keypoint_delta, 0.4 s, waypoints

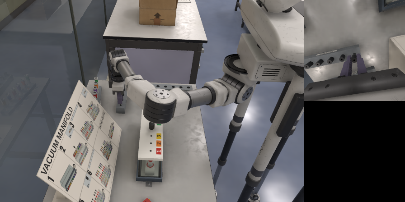R -122 758 917, 0 100 0, -3 0 -100, 15. Base. Camera 827, 2 64 77, 100 -3 0

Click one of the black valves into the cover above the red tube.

R508416475500500486501500516 B500500500
